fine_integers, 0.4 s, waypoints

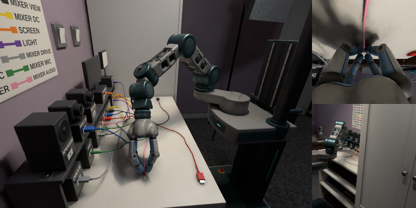R 547 318 25, 0 56 -83, -70 60 40, 13, tips 0 -16 158, 15 0 158, 0 16 158, -16 0 157. Base. Camera 553 721 430, -10 -91 -40, -99 10 1
54701,31757,2516,-10560,26042,7912,1250,0,-1588,15763,1544,0,15767,0,1562,15755,-1550,0,15741,0,0,0

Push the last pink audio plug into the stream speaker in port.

54659,31732,2482,-10559,26028,7903,1285,0,-1616,15757,1682,0,15757,0,1555,15747,-1561,0,15739,0,0,1
